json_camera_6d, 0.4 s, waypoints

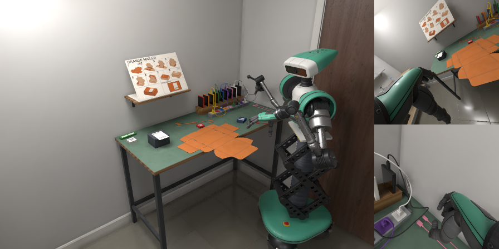R 628 -285 2401, -9 75 65, 57 -50 65, 16, tips 17 25 106, 17 69 108, 6 44 74, -10 40 66, -21 39 59. L 387 29 1417, -19 82 54, 83 43 -36, 96, tips 15 12 123, 21 -106 124, 4 -106 125, -13 -107 122, -28 -104 102. Base. Camera 1763, -4 -91 -42
{"right": {"position": [0.628, -0.285, 2.401], "rotation": [-0.816, -0.429, 0.387, 0.571, -0.497, 0.653], "gripper": 0.016, "thumb": [0.017, 0.025, 0.106], "index": [0.017, 0.069, 0.108], "middle": [0.006, 0.044, 0.074], "ring": [-0.010, 0.040, 0.066], "little": [-0.021, 0.039, 0.059]}, "left": {"position": [0.387, 0.029, 1.417], "rotation": [0.529, -0.377, 0.760, 0.828, 0.428, -0.363], "gripper": 0.096, "thumb": [0.015, 0.012, 0.123], "index": [0.021, -0.106, 0.124], "middle": [0.004, -0.106, 0.125], "ring": [-0.013, -0.107, 0.122], "little": [-0.028, -0.104, 0.102]}, "base": [0.000, 0.000, 0.000]}

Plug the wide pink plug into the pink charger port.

{"right": {"position": [0.657, -0.238, 2.415], "rotation": [-0.583, -0.640, 0.500, 0.787, -0.294, 0.542], "gripper": 0.016, "thumb": [0.017, 0.025, 0.106], "index": [0.017, 0.069, 0.107], "middle": [0.006, 0.044, 0.074], "ring": [-0.010, 0.040, 0.066], "little": [-0.021, 0.040, 0.058]}, "left": {"position": [0.387, 0.029, 1.417], "rotation": [0.529, -0.377, 0.760, 0.828, 0.429, -0.363], "gripper": 0.096, "thumb": [0.015, 0.012, 0.123], "index": [0.021, -0.106, 0.124], "middle": [0.004, -0.106, 0.125], "ring": [-0.013, -0.107, 0.122], "little": [-0.028, -0.104, 0.102]}, "base": [0.000, 0.000, 0.000]}
